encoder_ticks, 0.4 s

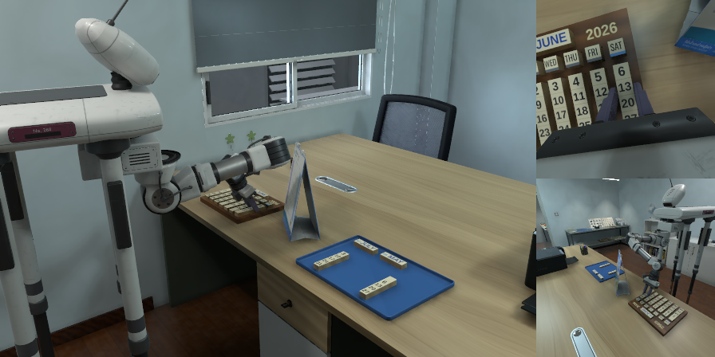R joints 3 102 -109 111 -115 71 101, 642 376 785, 45 11 -88, 25 -97 0, 29. Torso joints 571. Base. Camera 64 -1351 1558, 33 88 -34, 93 -36 -3
2077,3210,805,3309,745,2857,3200,29,571,0,0,2048

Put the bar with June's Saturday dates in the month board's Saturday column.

2087,3233,833,3320,775,2870,3188,69,571,0,0,2048
